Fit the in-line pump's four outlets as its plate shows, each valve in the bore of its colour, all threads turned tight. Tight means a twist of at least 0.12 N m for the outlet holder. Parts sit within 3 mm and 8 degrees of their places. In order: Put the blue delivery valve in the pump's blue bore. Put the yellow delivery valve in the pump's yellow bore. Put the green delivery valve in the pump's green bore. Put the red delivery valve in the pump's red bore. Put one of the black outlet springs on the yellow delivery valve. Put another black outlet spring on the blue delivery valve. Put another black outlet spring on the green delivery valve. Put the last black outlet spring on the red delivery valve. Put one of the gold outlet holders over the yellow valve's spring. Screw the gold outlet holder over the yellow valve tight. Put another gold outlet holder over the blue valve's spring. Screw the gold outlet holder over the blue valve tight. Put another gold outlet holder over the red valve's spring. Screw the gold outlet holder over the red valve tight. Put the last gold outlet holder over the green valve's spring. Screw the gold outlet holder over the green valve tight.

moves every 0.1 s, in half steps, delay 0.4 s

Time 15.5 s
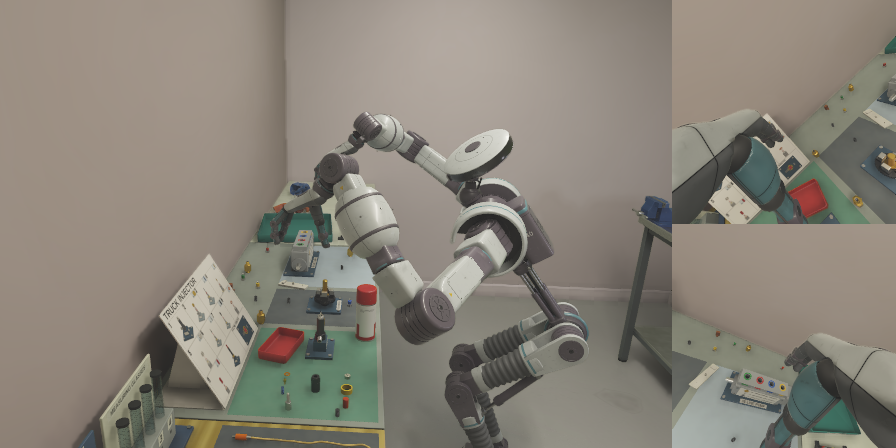C518 R503617747500600500405500531119t521486652i530630654m506630655e590595832 L478626610499600500595501469119t521514652i530370654m506370654e556652543

hold
R500496500e492508499 L500496500
R502484500e482518499 L502486500e500488500
R502472500e476520496 L502472500e502474500
R502460500e475512494 L502458498e500464502
R500448498e475502490 L500446498e495458507
R500442498e478492486 L500442500e492456509
R500446498502500500500e482486487 L500446500500500502500e495456507
R500454500e488482490 L500454502e497460504
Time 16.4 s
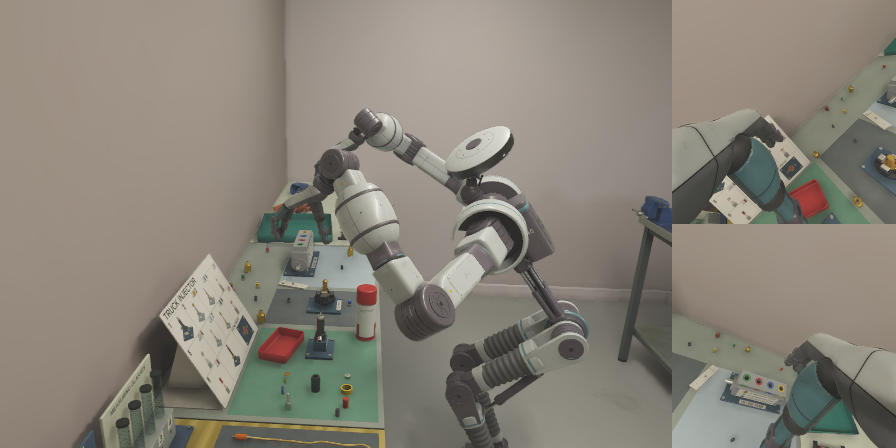C518 R504613747500600500405500531119t521486652i530630654m506630655e587597831 L478622610499600500595501469119t521514652i530370654m506370654e556649543

R500462500e491482492 L500462500e500464502
R500466500500500500500e493484495 L500464500e500468502
R500460500e493480493 L500460500e499464504
R500456500e493476491 L500456500e499458504
R500456500e492476490 L500456500e499458504
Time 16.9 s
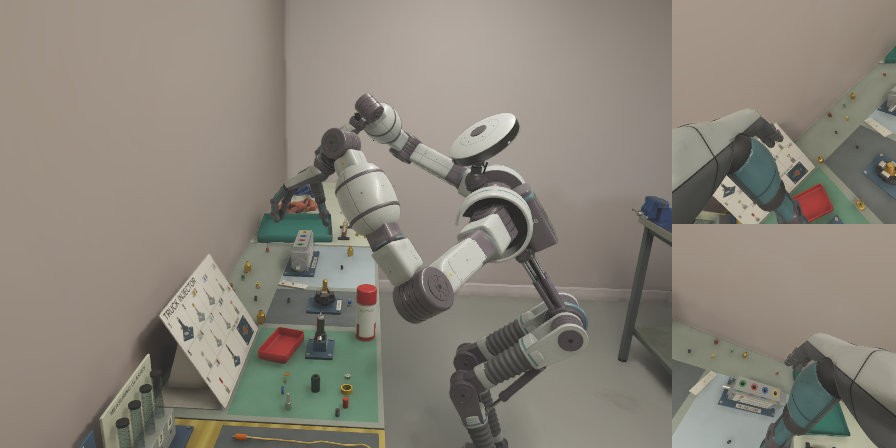C518 R504600746500600500405500531119t521486652i530630654m506630655e582595828 L478608610498600500595501469119t521514652i530370654m506370654e555638545

R500456498e490478488 L500454500e499458504
R498454500e492476488 L500454500e502456502
R500454500e492476488 L500454500e499456504
R500456502e492480488 L500458502e501458504
R500460500e490482486 L500458502e504458503
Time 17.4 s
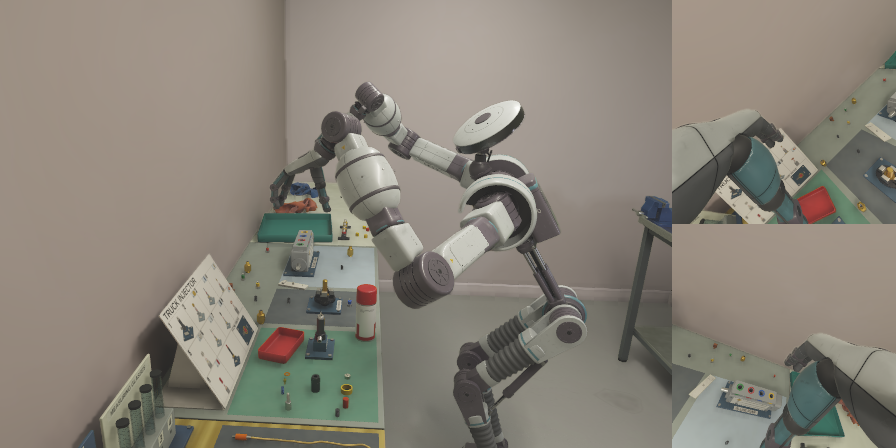C518 R504589747500600500405500531119t521486652i530630654m506630655e581590826 L478597610499600500595501469119t521514652i530370654m506370654e554629546

R498470500e492488488 L498468500e511458496
R496482499e490502488 L498480500500500498500e509470497
R498496502500500498500e486518487 L498496500
R498502500
R498504500
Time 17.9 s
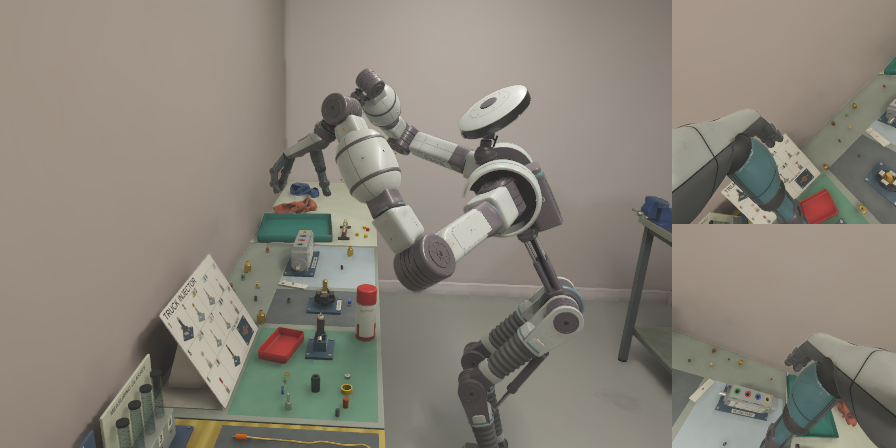C518 R504578747500600500405500531119t521486652i530630654m506630655e578584823 L478586610498600500595501469119t521514652i530370654m506370654e554618547

hold
hold
hold
B500499500
L498500500 B500496502
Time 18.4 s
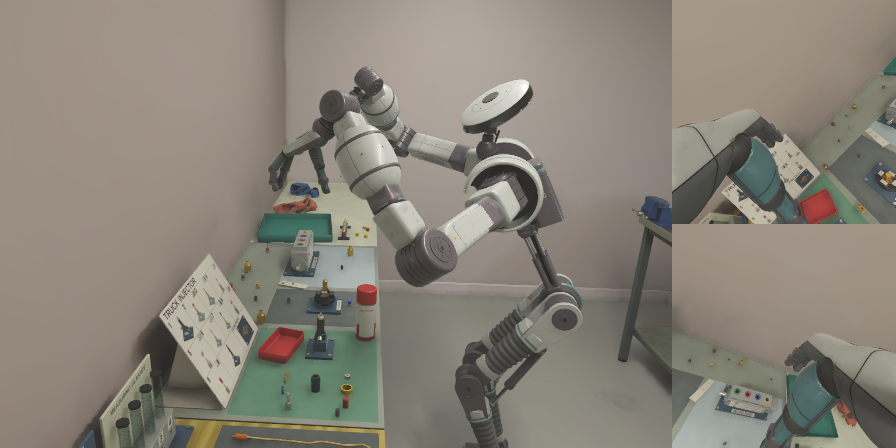C518 R503577747500600500405501531119t521486652i530630654m506630655e576586821 L477585610500600500595500469119t521514652i530370654m506370654e555615546

B500492504
B499487506
B499483508
B499479510
B499475512
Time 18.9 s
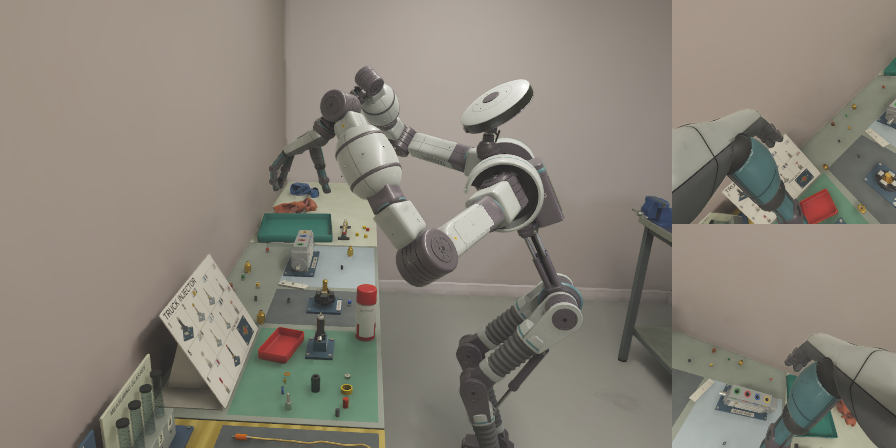C518 R503577747500600500405500531119t521486652i530630654m506630655e576586822 L478585610500600500595501469119t521514652i530370654m506370654e556614547

B499471513
B499468515
B500465516
B499463517
B499461518
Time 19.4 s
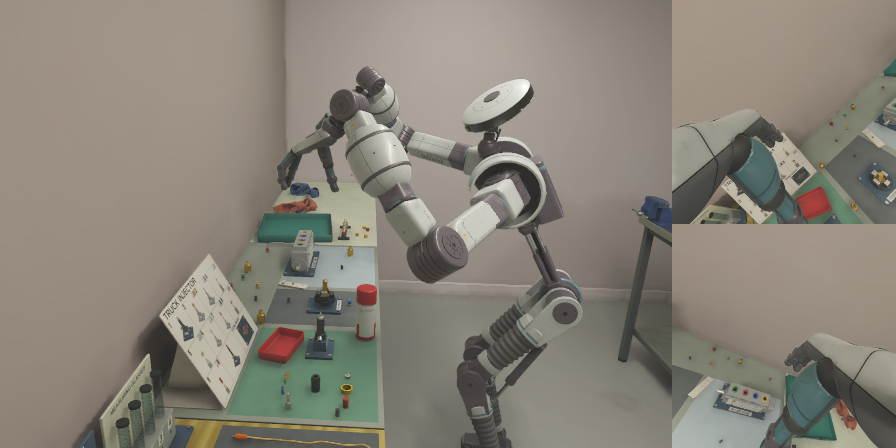C518 R505577751500600500404500528119t521486652i530630654m506630655e575586827 L484585614499600500596501472119t521514652i530370654m506370654e563614552

B499460518
B499460519
B499460519
B499459519
B499460518
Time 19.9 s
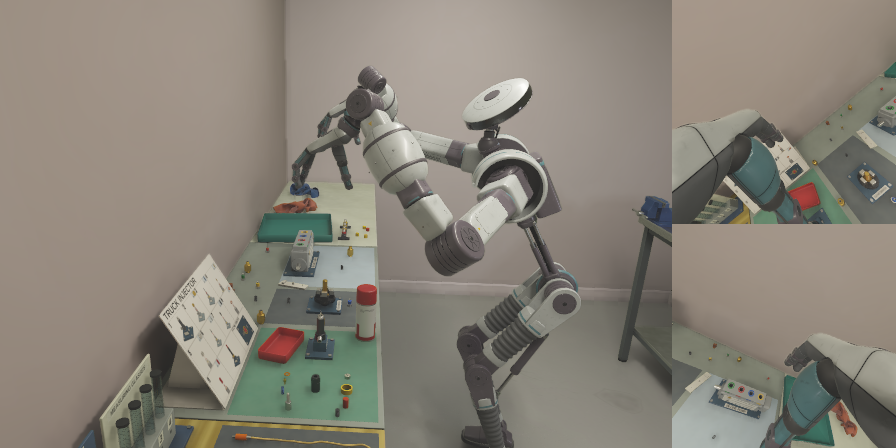C518 R507577759500600500402500522119t521486652i530630654m506630655e573586839 L494585621499600500598501478119t521514652i530370654m506370654e576614563

B499461518
B499463517
B499465516
B499468515
B499471514
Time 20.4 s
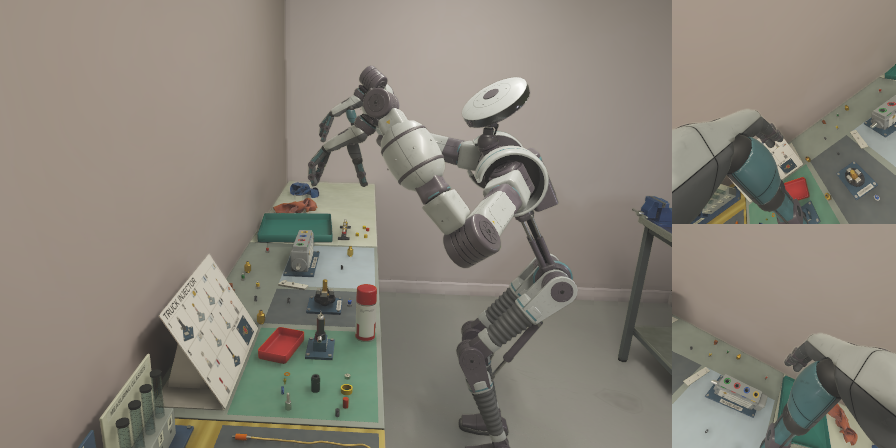C518 R509577768500600500401500515119t521486652i530630654m506630655e569586852 L505585630499600500599501485119t521514652i530370654m506370654e591614577

B499475512
B500478510
R499500497 B500482508
B500486507
B499491504
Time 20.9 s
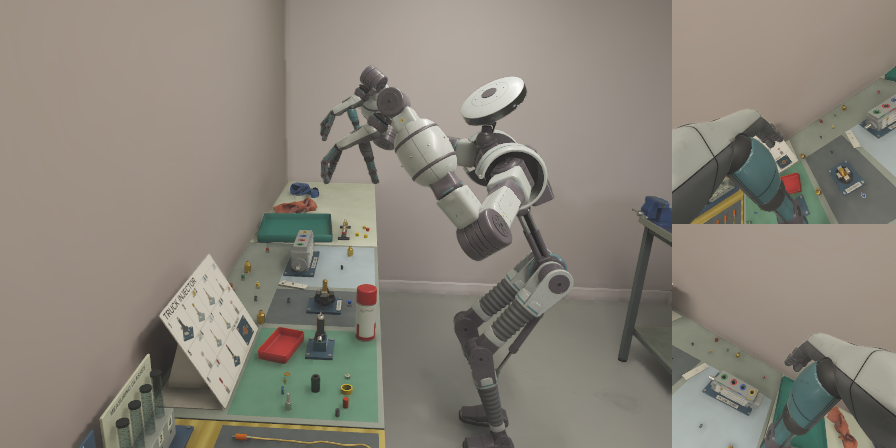C518 R510577776500600500401500510119t521486652i530630654m506630655e566586863 L514585637499600500600501490119t521514652i530370654m506370654e603614590

hold
hold
hold
hold
hold
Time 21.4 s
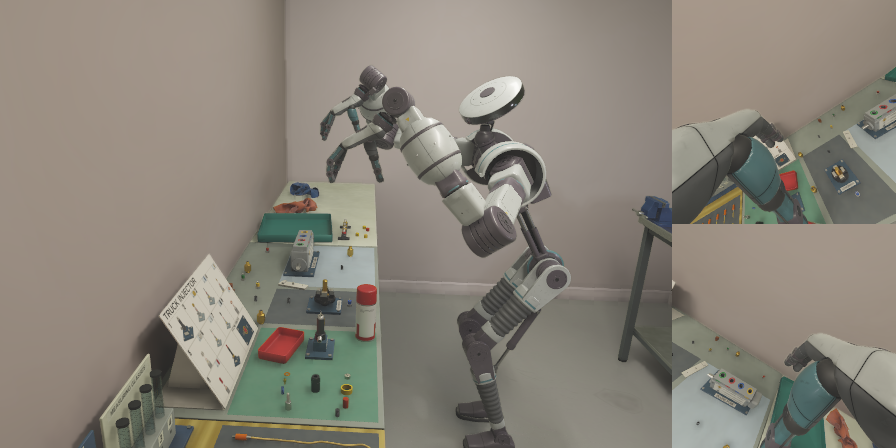C518 R510577779500600500400500508119t521486652i530630654m506630655e563586868 L518585641499600500600501492119t521514652i530370654m506370654e608614596

hold
hold
hold
hold
hold
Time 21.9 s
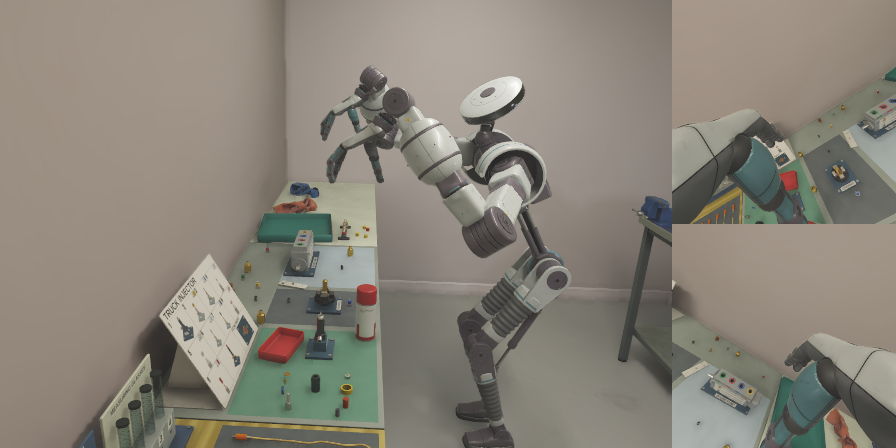C518 R510577779500600500400500508119t521486652i530630654m506630655e563586868 L518585640499600500600501492119t521514652i530370654m506370654e608614596

Li499500500m500503500
Li497500500m500524497
Li494500500m501558479
Li493500499m502566450
Lm502544447
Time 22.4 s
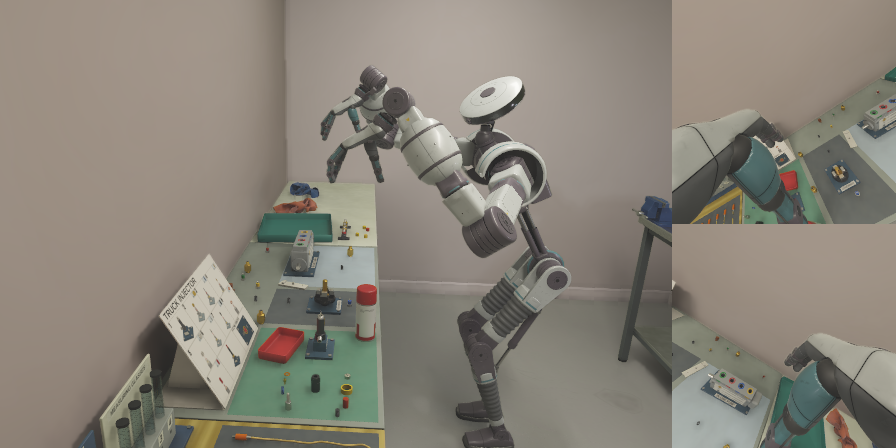C518 R511577779500600500400500508119t521486652i530630654m506630655e564586868 L518585640499600500600501492119t521514652i530370654m506370654e608614596

Lm502515464
hold
hold
R496510518500504500500e515492522 L499508506500492500500i500501500e515488491
R492520538500508500500e532482547 L500520511500482500500t500496501i500505500e529480484
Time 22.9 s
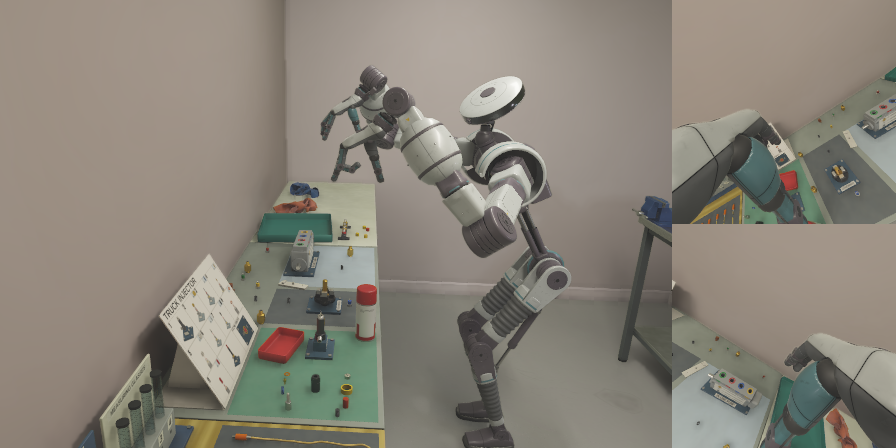C518 R511577779500600500400500508119t521486652i530630654m506630655e564586868 L518585640499600500600501492084t521514652i522374654m508445601e608614596

R490530563500510500500e553468573 L502542516500476500500t500493501i500506500e538488482
R488538578500510500500e567462586 L502560520499476502500t500490501i499506499
R484546591500510500500e576464590 L501580522499478502500t500490500i500506498
R481550594497510501500e569490582 L499590522500478500500t500490500i500507499
R480550596497510501500e560518572 L499594522500478500500t500490500i500508500
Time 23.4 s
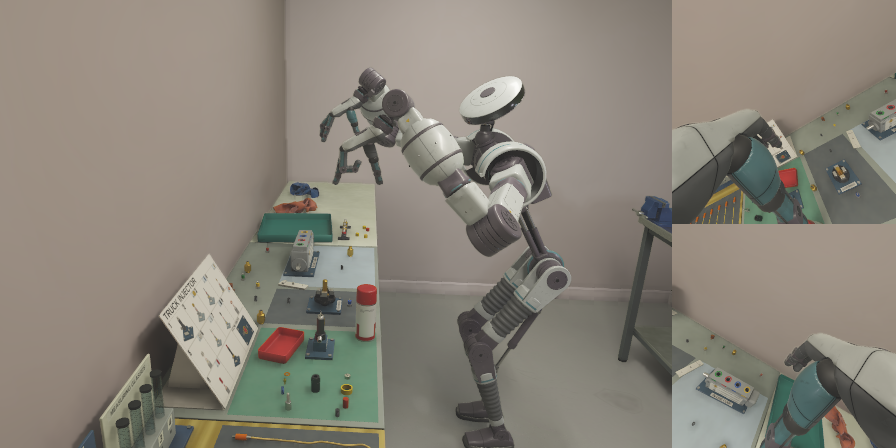C518 R509580783500600500401500511119t521486652i530630654m506630655e566584872 L517588641499600500600501500077t522511653i522382656m509445594e611612595

R480552596500510500500 L499594522500478500500t500490500i500510500e530506491
R482554597500510500500 L499594522500478500500t500489500i500511500
R483548595500510500500 L499592522500478500500t500489500i500511500
R484550587500508500500 L501596522500478500500t500489500i500510500
R484538576500508500500 L501594522499476502500t500490500i501510500
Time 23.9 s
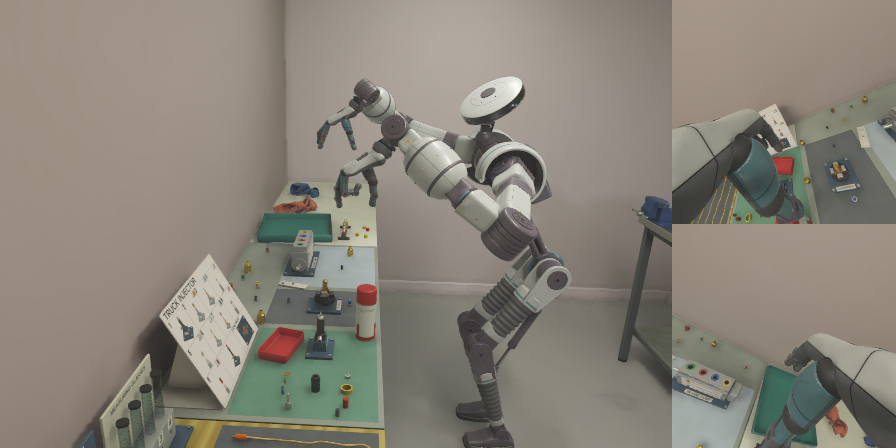C518 R505592806500600500402500520119t521486652i530630654m506630655e583580893 L518609647499600500598501520055t522495653i522393655m509445593e620614591

R488530558502510501500 L499594522499476502500t500490500i501510500
R493524541502510501500 L500594520500478500500t500491500i500505500
R496512520 L499594522498478499500t500492500i500504500
L500594520498478499500t500494499i501509499m500500498
L499594522500478500500t500501500i500501500m500500499e480546520
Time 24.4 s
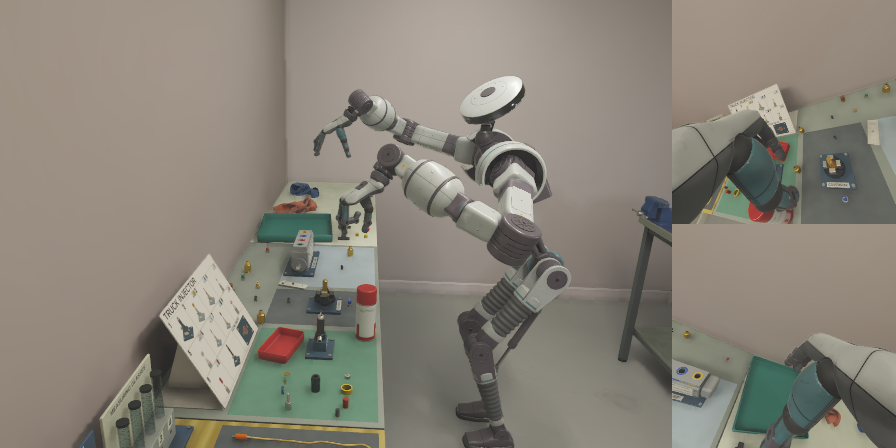C518 R501603828500600500404501527119t521486652i530630654m506630655e595588904 L517633652498600499592502540030t522478653i522410655m509445593e624618591

L499594522500478500500t500499500i500499500
L501594522497476501500t501493499i501506499
L501592522497476501500t502481495i503518495m500500496
L500592520497478501500t500501500i500498500m500500501
L501590518500478500500t499507502i498490502
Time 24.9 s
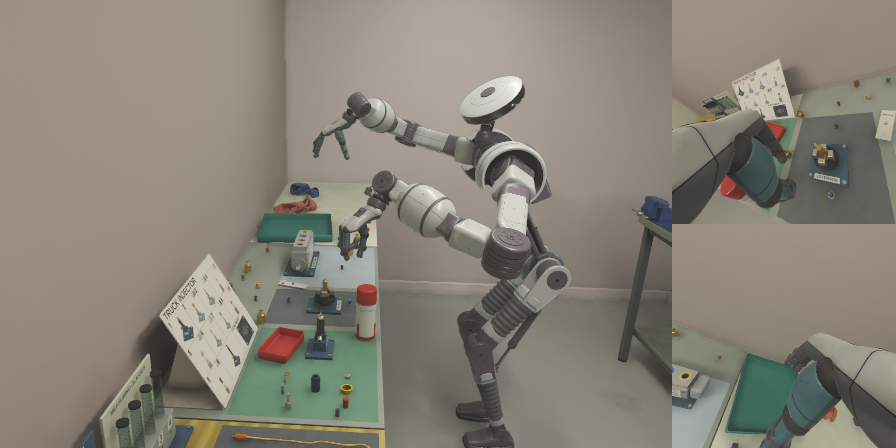C518 R500606832500600500405500531119t521486652i530630654m506630655e597590906 L517657657499600499582501557018t521470653i523418654m509445592e621629594

L500580515500478500500e486550527
L499568513500478500500e486544527
L500552509497478501500e484538526
L502538505497478501500
L501520503
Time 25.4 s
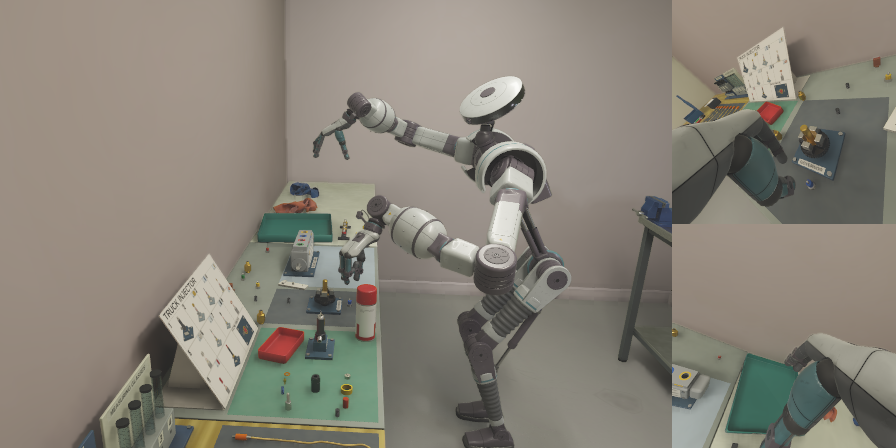C518 R500605832500600500405500531119t521486652i530630654m506630655e597590906 L517680663498600499569502572015t522466653i523418654m509446593e617644601

L499506502500494500500
hold
hold
hold
L496510498
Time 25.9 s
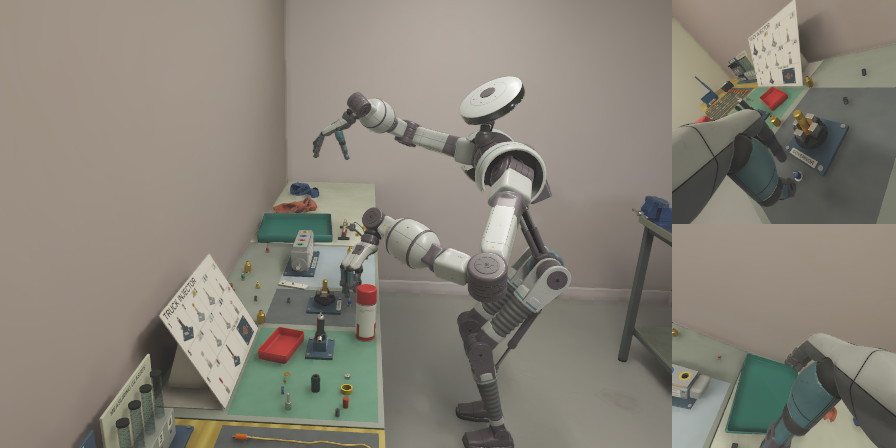C518 R500606832500600500405500531119t521486652i530630654m506630655e597590906 L517690664498600498557503582017t521468653i523416655m509445593e614653607

L495520498
L496528498
L496528500
L497526501
L500522500
L501518498
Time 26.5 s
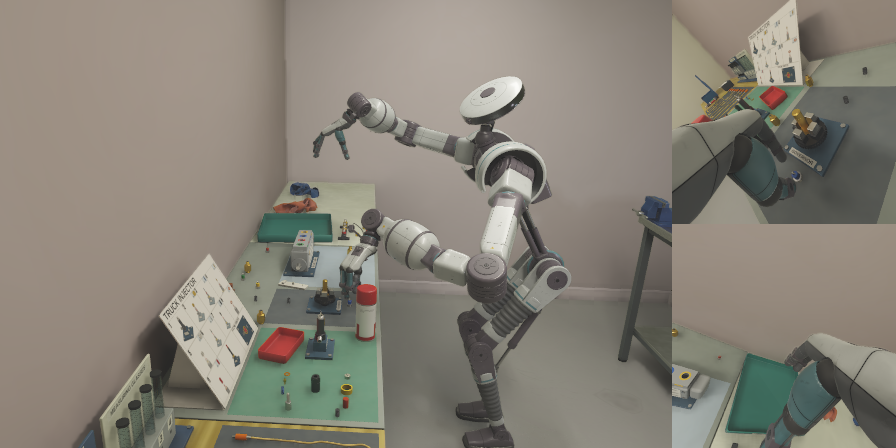C518 R500605832500600500405500531119t521486652i530630654m506630655e597590906 L517692664498600498556503583017t521468653i523416655m509445593e614654607

L500512500
L500506500
hold
hold
hold
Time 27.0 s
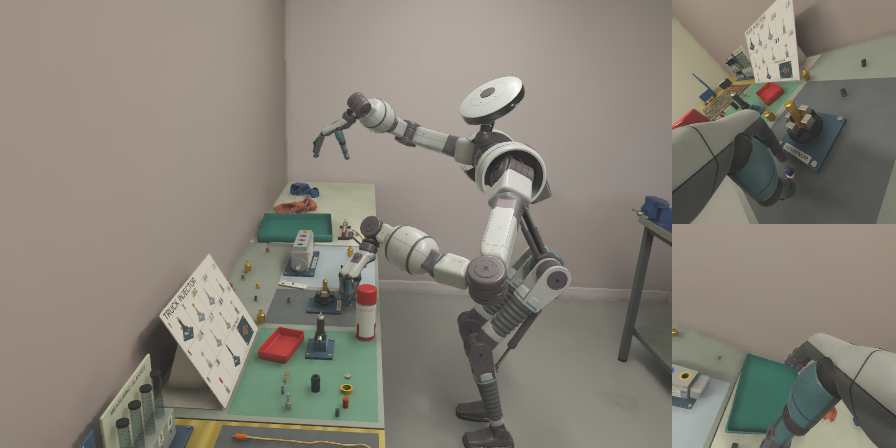C518 R500605832500600500405500531119t521486652i530630654m506630655e597590906 L516698664499600498556503583017t521468653i523416655m509445593e615656608

Lt500495500i500503500
Lt500493500i501504500
Li501505500
Lt500495500i501504500
Lt500496500i500504500
Lt500496500i500504500
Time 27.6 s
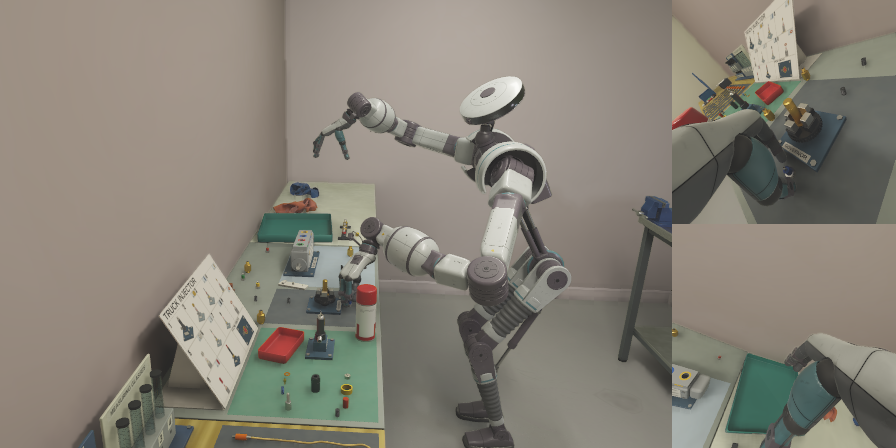C518 R500605832500600500405500531119t521486652i530630654m506630655e597590906 L516699664498600498556503583014t521466653i523418655m509445593e615657608

Lt500495500i500504500
Lt500495500i501504500
Lt500495500i501504500
Lt500498499i500501499
Lt500495498i500505498m500500498
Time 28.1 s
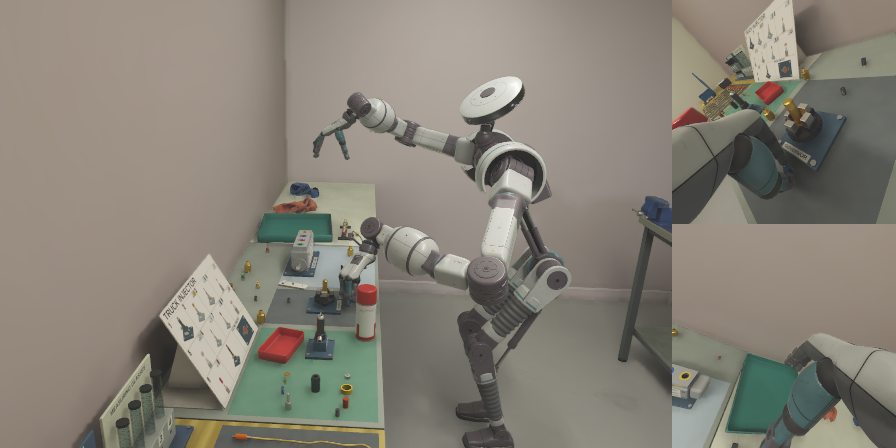C518 R500605832500600500405500531119t521486652i530630654m506630655e597590906 L516699664498600498556503583003t522458653i524424655m509445593e615657608

Lt501492497i501508497m500501496
Lt501491497i502509497
Lm500500496
Li501508498m500500496
Lm500500496
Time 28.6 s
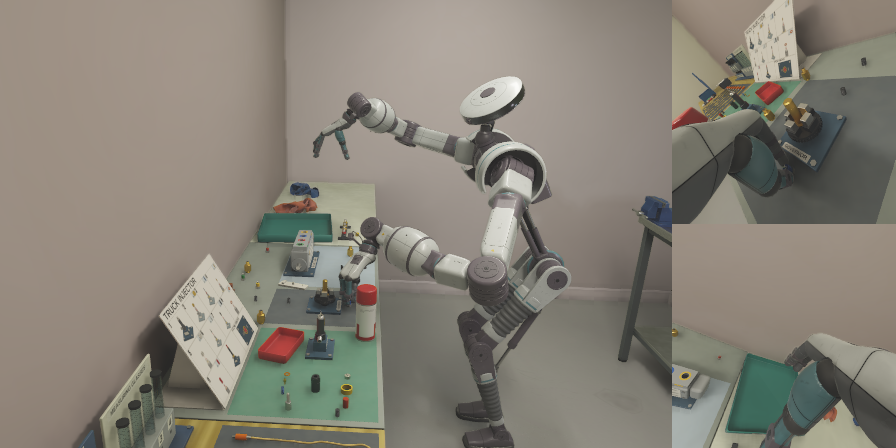C518 R500605832500600500405500531119t521486652i530630654m506630655e597590906 L516699664498600498556503583000t522455653i524426655m509445593e615657608

Lm500500496
L500498500500502500500
L500486500500508500500t501493498m500500496
L499472502500516500500
L498458504500528500500m500500497
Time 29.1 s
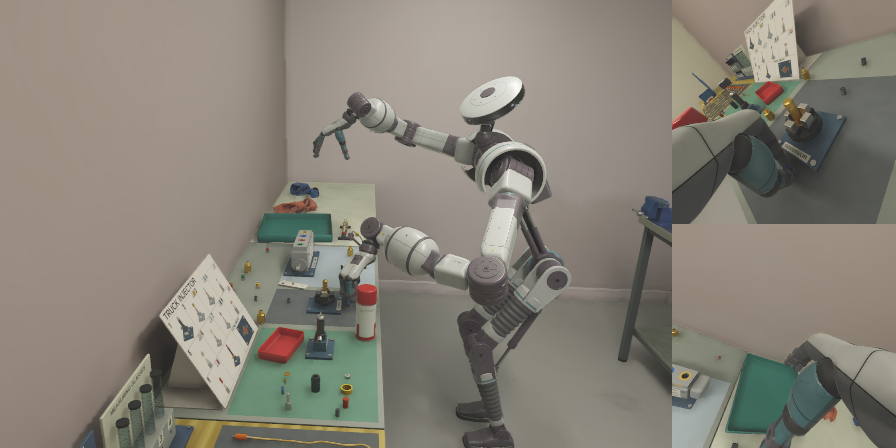C518 R500605832500600500405500531119t521486652i530630654m506630655e597590906 L516699664498600498556503583000t522454653i524427655m509446585e615657608

L497448507500536500500m500499498e512450468
L494438515500540500500e508448471
L489434526502540501500e500458480
L482438540502540501500e488470493
L476444551503540499500e478482501
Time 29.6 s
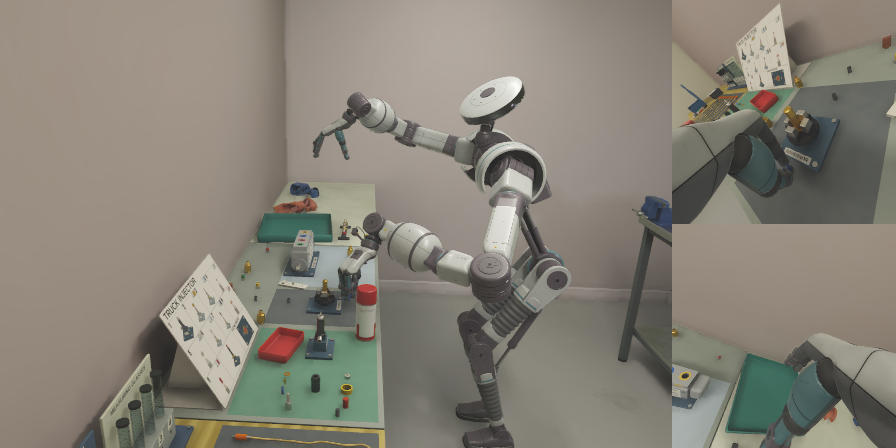C518 R500605832500600500405500531119t521486652i530630654m506630655e597590906 L516693664498600497567503574000t522454653i524427655m509446580e616653606

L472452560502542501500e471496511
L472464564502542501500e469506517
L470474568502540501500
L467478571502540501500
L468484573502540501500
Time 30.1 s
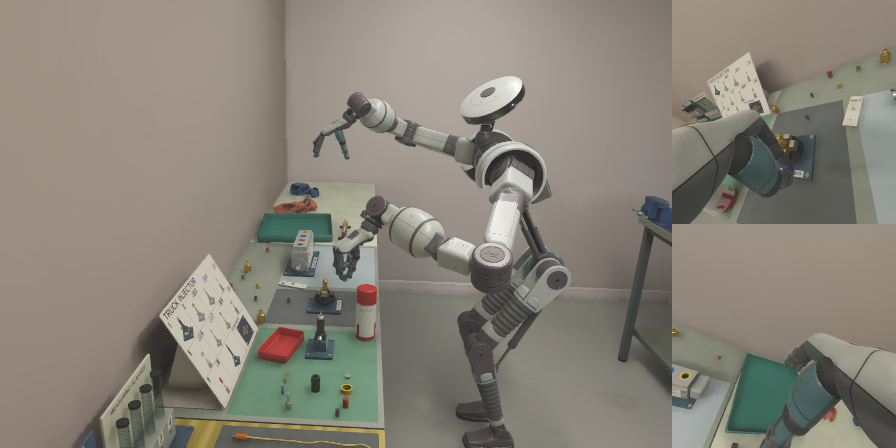C518 R500605832500600500405500531119t521486652i530630654m506630655e597590906 L512677673498600498589503546000t522454653i524427655m509445580e615644602

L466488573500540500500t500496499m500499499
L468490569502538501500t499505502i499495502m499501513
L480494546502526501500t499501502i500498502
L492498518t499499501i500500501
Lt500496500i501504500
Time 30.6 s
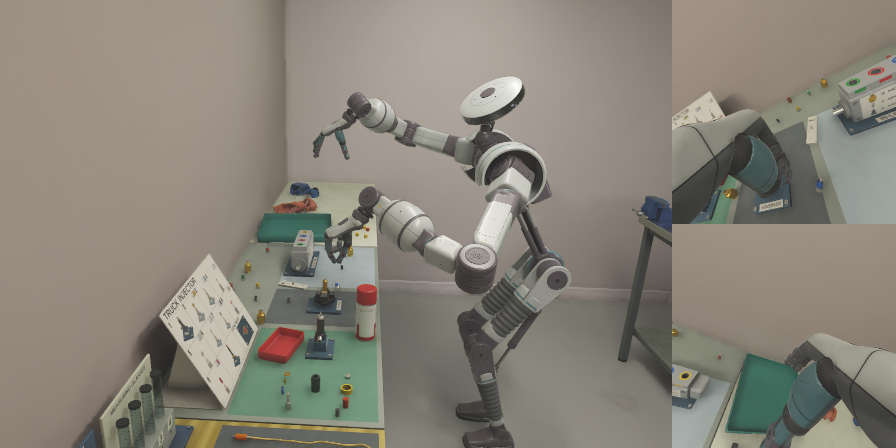C518 R500605832500600501405500531119t521486652i530630654m506630655e597590906 L504671691497600499599503512000t522450652i525432653m509445579e605647608

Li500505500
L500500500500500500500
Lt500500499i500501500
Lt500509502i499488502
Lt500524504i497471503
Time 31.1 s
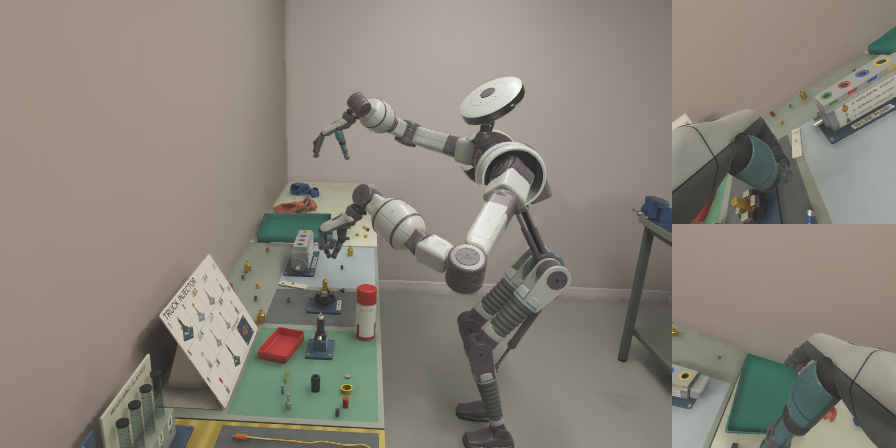C518 R500605832500600500405500531119t521486652i530630654m506630655e597590906 L500670699497600500600503497000t521450653i525431655m508446592e599649613

Lt500542503i497455501
Lt501548498i499458497
Lt501533496i500474496
Lt500522495i500487497
Li500491497
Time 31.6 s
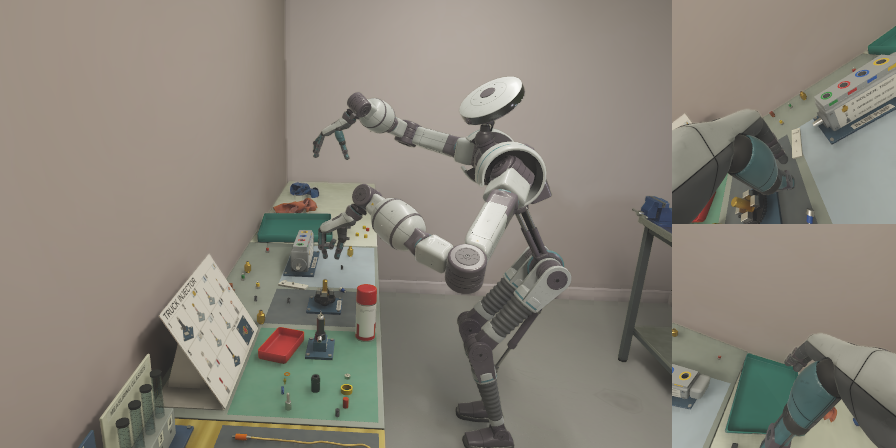C518 R500606832500600500405500531119t521486652i530630654m506630655e597590906 L500670699497600500600503497018t521467657i522411659m508446592e599649613

hold
hold
hold
hold
L501494498505494502500t500495501i500502500
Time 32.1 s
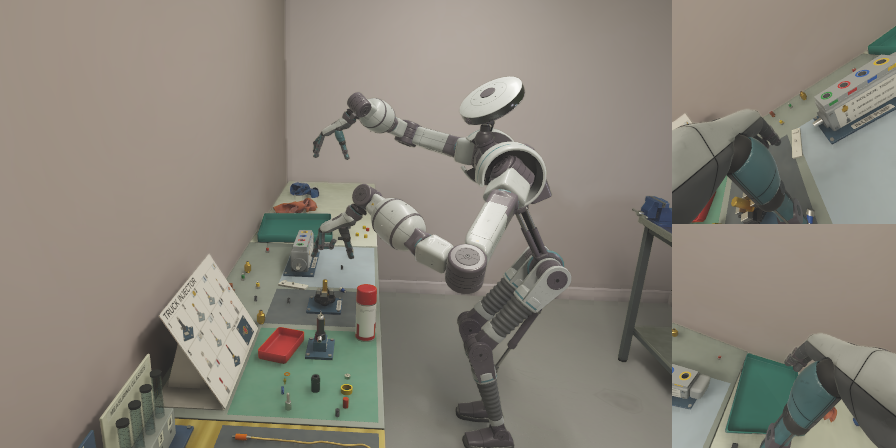C518 R500605832500600500405500531119t521486652i530630654m506630655e597590906 L500670699497600500600503497081t522512653i522375654m508446592e599649613

L503490497513486506500t500491501i500505500
L508494492516482507500t500489501i500507500
L513504490516482507500t499489500i499506498
L512512488515482506500t499490500i499505498
L513520490515482505500t500490500i500505499
L510522491517482505500t500490499i500507500
